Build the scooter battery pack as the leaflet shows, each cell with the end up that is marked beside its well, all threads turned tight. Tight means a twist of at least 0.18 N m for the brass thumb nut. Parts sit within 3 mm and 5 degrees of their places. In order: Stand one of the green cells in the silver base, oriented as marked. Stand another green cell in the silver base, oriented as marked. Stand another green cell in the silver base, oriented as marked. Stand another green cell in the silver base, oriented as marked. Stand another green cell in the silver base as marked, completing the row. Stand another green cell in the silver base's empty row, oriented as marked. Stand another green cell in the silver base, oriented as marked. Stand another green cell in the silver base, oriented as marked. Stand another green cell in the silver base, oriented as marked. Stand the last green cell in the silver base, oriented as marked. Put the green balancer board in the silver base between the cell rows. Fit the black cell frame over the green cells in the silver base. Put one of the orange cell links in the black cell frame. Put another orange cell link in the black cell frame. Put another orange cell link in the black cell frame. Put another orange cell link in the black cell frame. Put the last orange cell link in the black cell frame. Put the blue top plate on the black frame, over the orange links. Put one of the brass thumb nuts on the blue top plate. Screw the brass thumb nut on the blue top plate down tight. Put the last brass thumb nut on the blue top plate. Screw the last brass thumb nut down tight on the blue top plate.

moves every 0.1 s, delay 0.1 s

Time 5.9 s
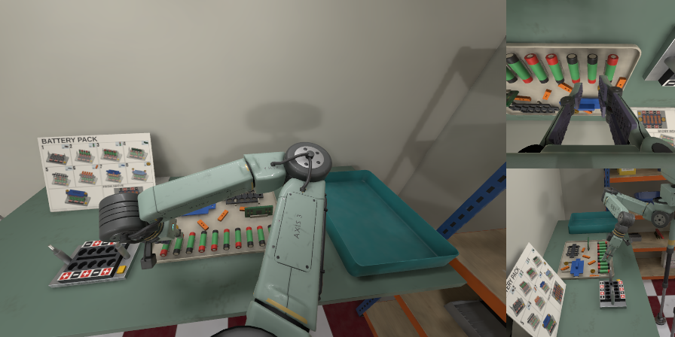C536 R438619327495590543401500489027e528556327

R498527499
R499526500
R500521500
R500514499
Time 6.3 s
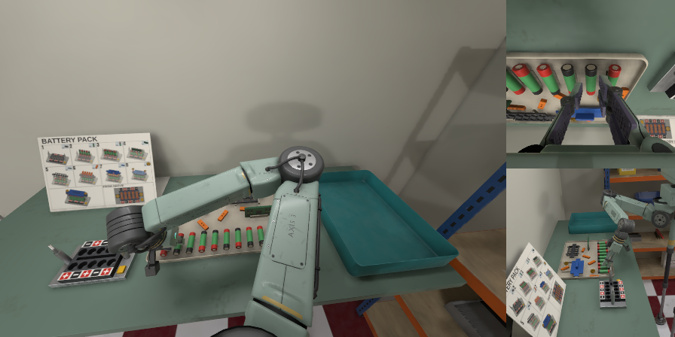C536 R438629327496590543401501489027e525560328

R500507499
R500503500
hold
hold
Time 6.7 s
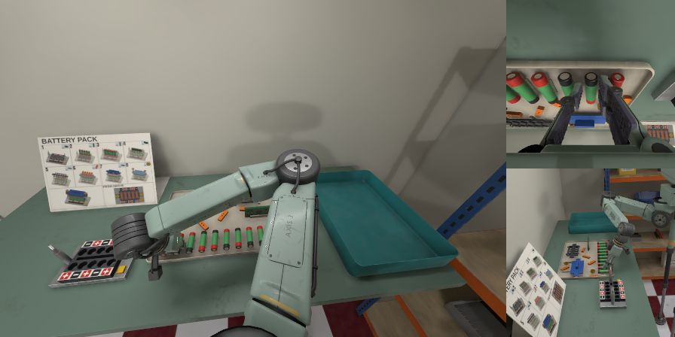C536 R438633327495590543401500489027e525562329

R500500500500500500473
hold
hold
hold
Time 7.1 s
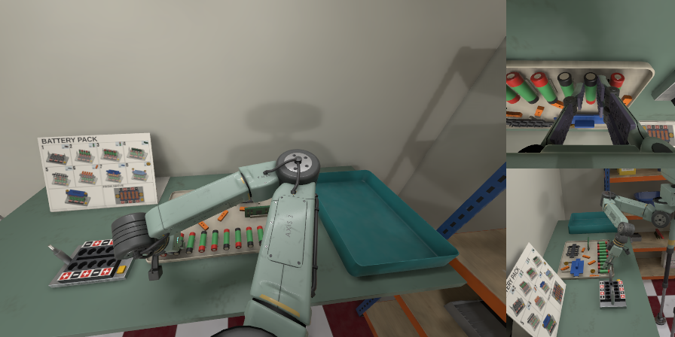C536 R438633327495590543401500489021e525562329

hold
hold
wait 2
R500497500
R500487500
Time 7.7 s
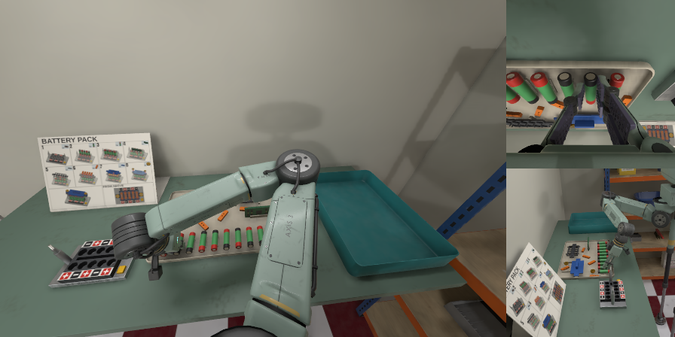C536 R438633327495590543401500489020e525562329

R500475500499500500500e504491496
R499461497495500500500e506490495
R497455495489501499500
R494465491482501497500
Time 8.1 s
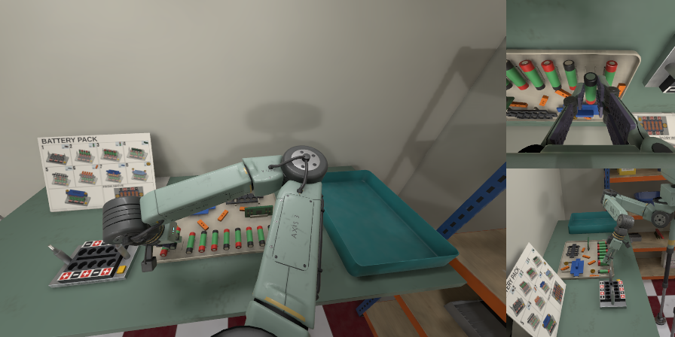C536 R437620326495592539401500489020e527559328

R492481487476500497500
R490495485473500497500
R491503485472500497500
R491509485473500497500
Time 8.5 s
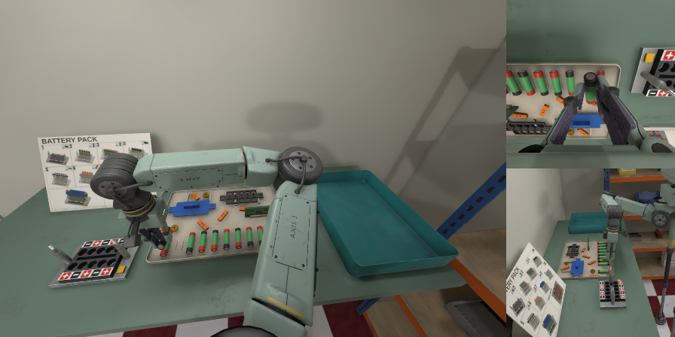C536 R434613321500600505401500489020e524560329

R491510484473500497500
R491510485473500497500
R491510485473500497500
R491510485472500497500
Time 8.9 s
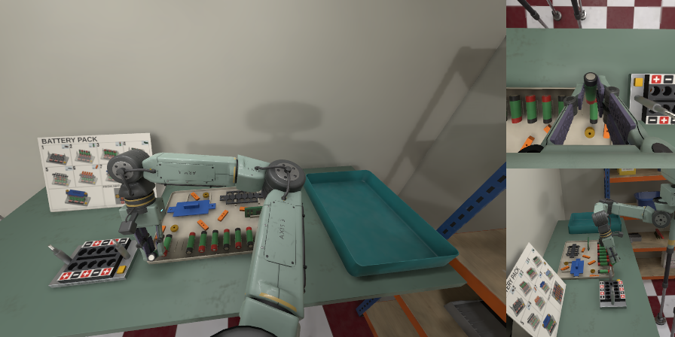C536 R430617314504594466401500489020e518571333

R491509485473500497500
R491509484473501497500
R491509485473501497500
R491509486473500498500
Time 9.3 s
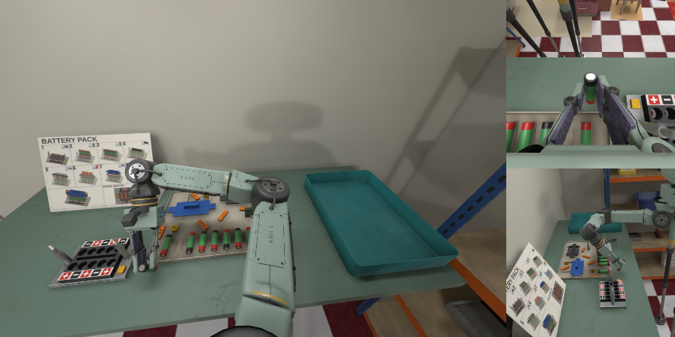C536 R427621308508573432401500489020e511585335

R492508487475500498500
R494506489480500498500
R495504492486500498500
R498502496493500499500
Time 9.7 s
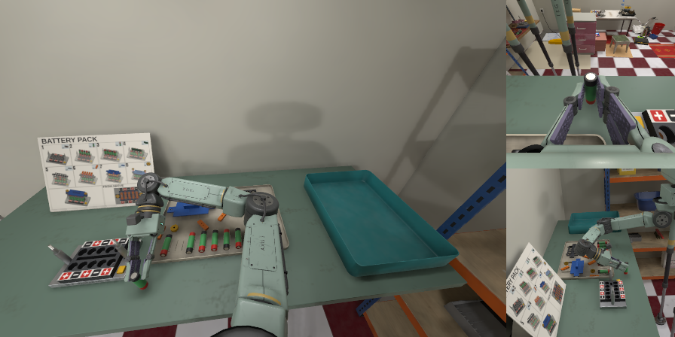C536 R424624303509547412401500489020e505600334

hold
R500500500
hold
hold
hold
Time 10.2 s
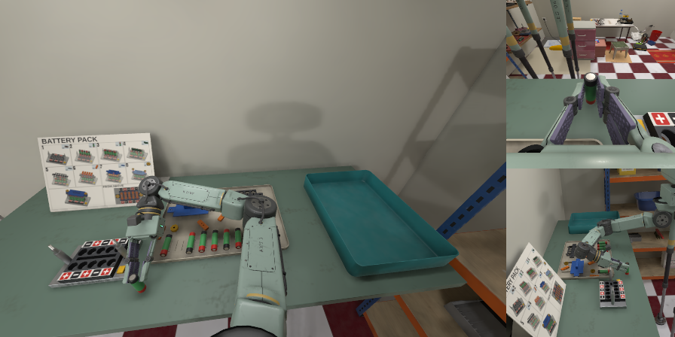C536 R423624302510543410401500489020e504602333

R500503500
R500506499
R500507499
R500506500
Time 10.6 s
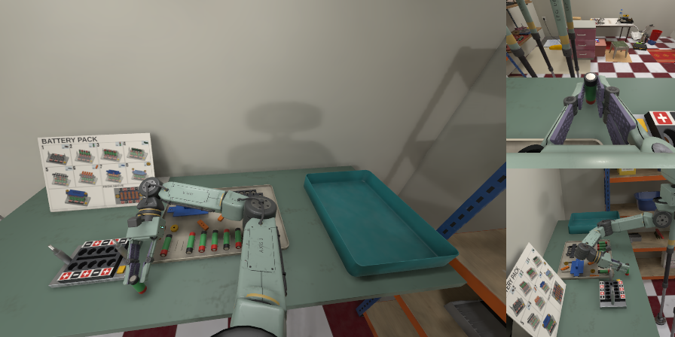C536 R423626302510543410401500489020e504603333

R500504500
hold
hold
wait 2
R500500500500500500516
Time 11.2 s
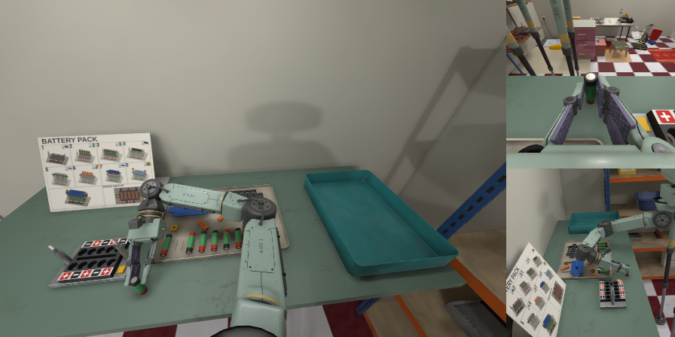C536 R423627302510543410401500489020e504604333

hold
hold
hold
hold
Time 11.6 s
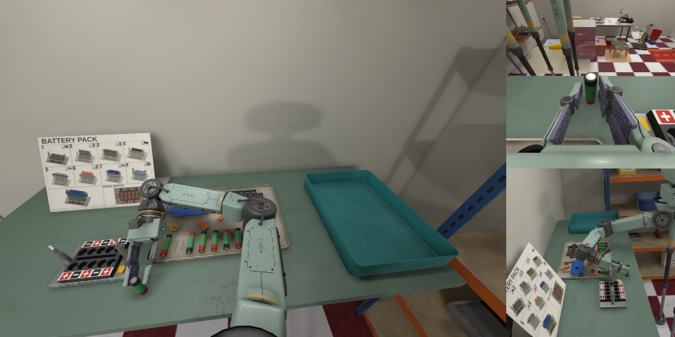C536 R423627302510543410401500489031e504604333

hold
R500500500501500500500
R500499499506500501500
R501498498512500501500
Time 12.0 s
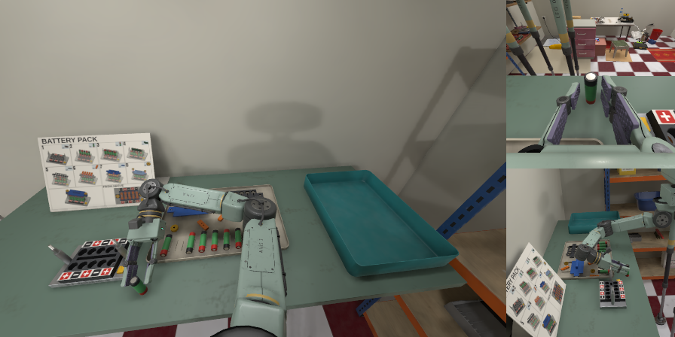C536 R423627302510544411401500489036e504604333

R501497498518500502500e510475504
R500497498523500503500
R500496497525500503500
R500495497526500503500
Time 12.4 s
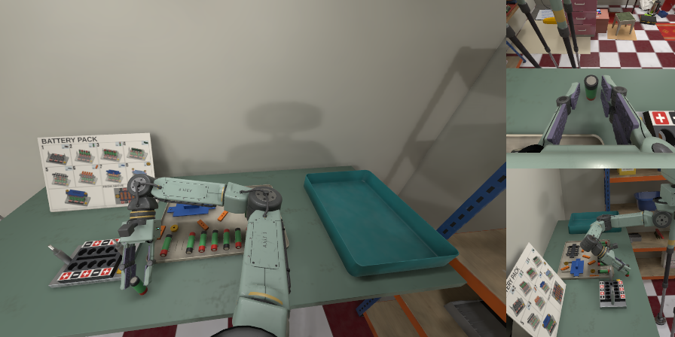C536 R423626301508568427401500489036e507595334

R501496497526500503500
R500496497526500503500
R500495498526501503500
R500495498526500503500
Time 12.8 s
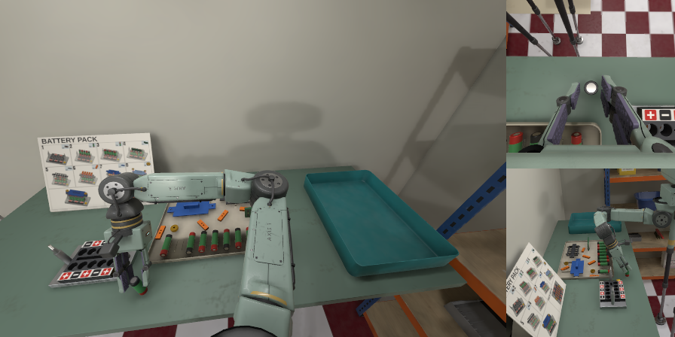C536 R423625300505590457401500489036e510581335

R500495497525500503500
R500495497524500503500
R500496498519500502500
R501497499513500501500
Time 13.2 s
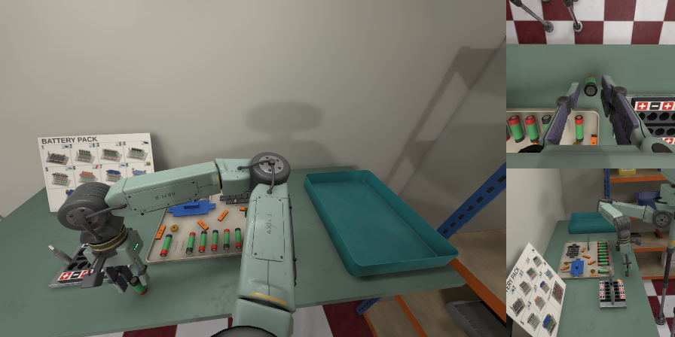C536 R423623299500600492401500489036e509566334

hold
hold
R500500500500500500500
hold
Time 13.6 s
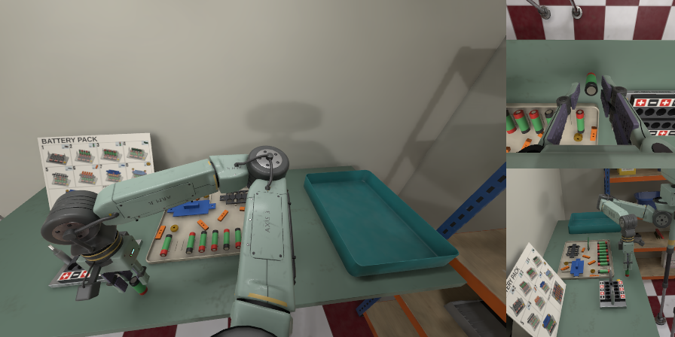C536 R424622298500600500401500490036e507562333

R500500500500500500464
hold
hold
hold
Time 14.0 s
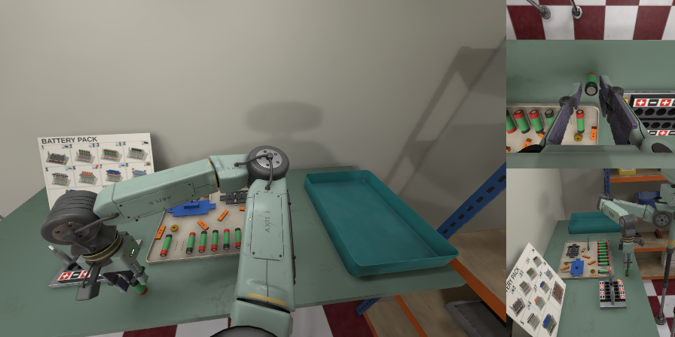C536 R424622298500600500401500490026e507562333

hold
hold
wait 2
R500498500
R500488500
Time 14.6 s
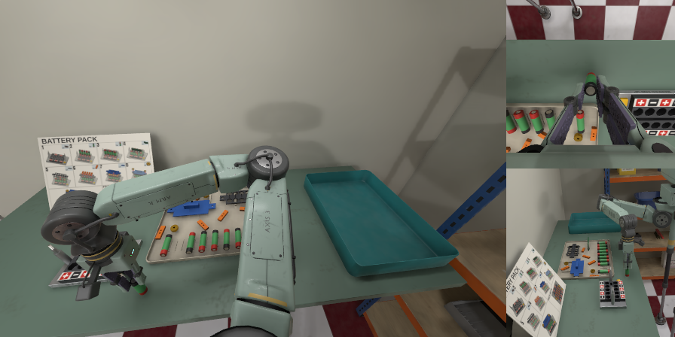C536 R424622298500600500401500490020e507562333

R499474501500501500500
R498459502500503500500
R496449504500507500500
R492446507500514500500
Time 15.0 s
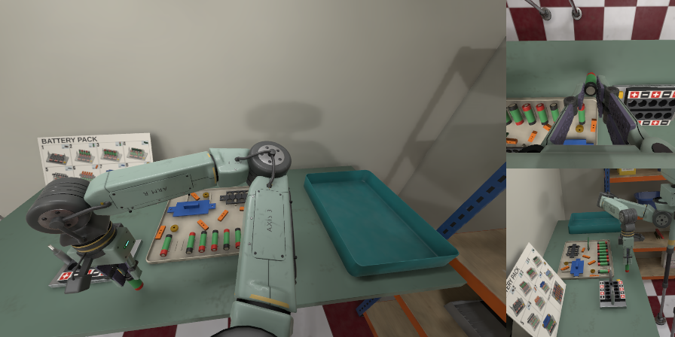C536 R423612299500600500400499491020e508557331

R488449510500521500500e492467488
R482456515500531500500e487471489
R478466519500538500500e481483494
R475478521500542500500e479489496
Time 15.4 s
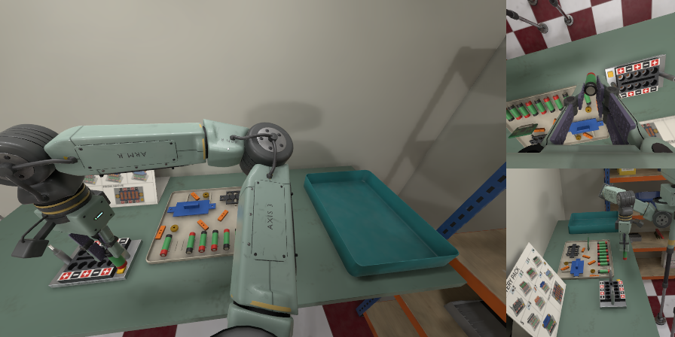C536 R418591303499600500402499521020e505545327

R476490521500541500500e478498499
R476495521501542500500e479498499
R476498521501542500500e478502500
R476501520501541500500e479504501
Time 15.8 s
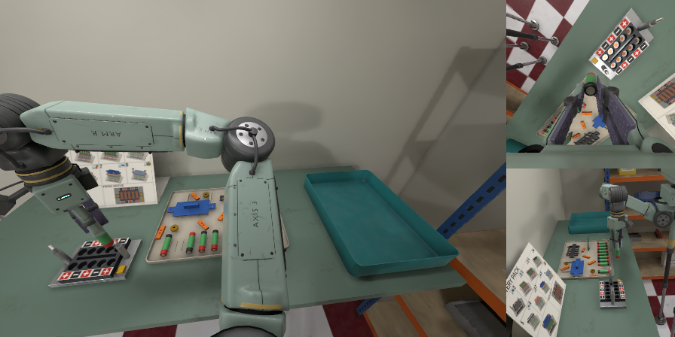C536 R408584312500600499432500574020e495542326

R476508520500541500500e480504500
R477521519501539501500
R480535518501535501500
R486546512501525501500
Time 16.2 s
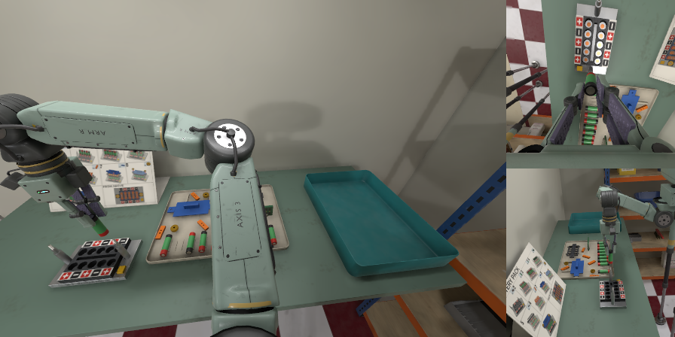C536 R398588320501600500485500599020e486544326

R492550507500514500500
R497544502500506500500
R499531501
R501516500
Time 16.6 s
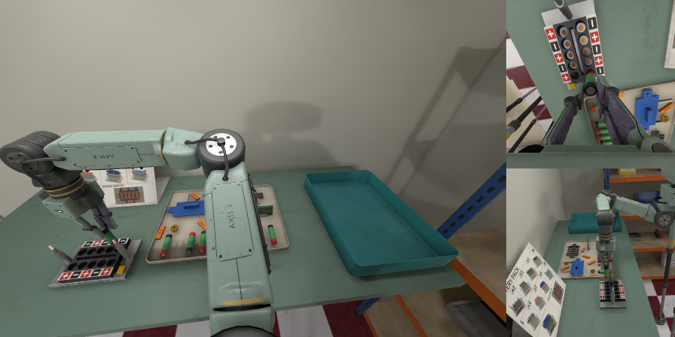C536 R394607324501600500511500599020e484550329

hold
hold
hold
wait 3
R499500499
